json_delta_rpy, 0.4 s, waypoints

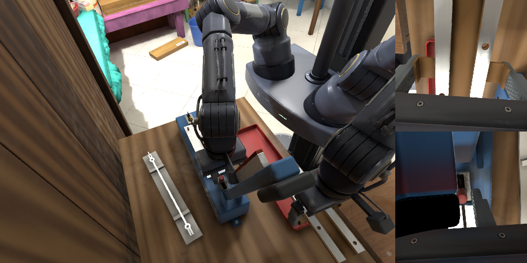R 503 183 101, 0 0 -100, 99 -13 0, 28. L 378 374 124, 0 0 -100, 99 -13 0, 103. Base. Camera 658 457 666, -24 -60 -76, -88 47 -10

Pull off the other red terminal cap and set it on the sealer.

{"right": {"position": {"x": 0.8, "y": -0.4, "z": -7.0}, "rotation": {"roll": 0.1, "pitch": -0.1, "yaw": 0.0}, "grip": 0.00}, "left": {"position": {"x": 0.1, "y": 0.0, "z": 0.5}, "rotation": {"roll": 0.1, "pitch": -0.1, "yaw": 0.0}, "grip": 0.85}, "base": {"forward": -0.2, "left": -0.1, "turn_left": 0.0}}
